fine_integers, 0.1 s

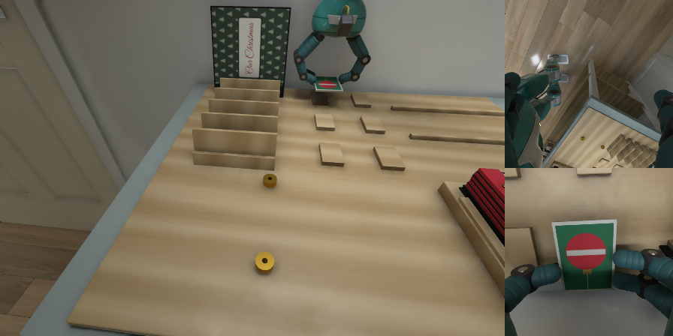R 577 -352 46, 0 0 -100, 46 89 0, 44, tips 0 -33 130, 12 28 131, -12 28 131. L 289 343 354, 1 0 -100, 100 0 1, 126, tips 0 75 145, 12 -74 147, -12 -74 147. Base. Head -22 42. Camera 186 -31 244, 69 -28 -67, -37 -93 0
57739,-35154,4569,7365,30535,-25,4447,0,-3319,13014,1151,2846,13066,-1151,2831,13080,28916,34264,35427,22144,22220,110,12610,0,7515,14544,1151,-7405,14655,-1152,-7405,14655,0,0,0,-3838,7342

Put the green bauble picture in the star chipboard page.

55252,-34903,6769,6563,30717,-25,2952,0,-2821,12831,1151,2613,12980,-1151,2496,12983,28907,34260,35395,22144,22223,112,12610,0,7515,14544,1152,-7405,14655,-1151,-7405,14655,-16,4,4,-3825,7327
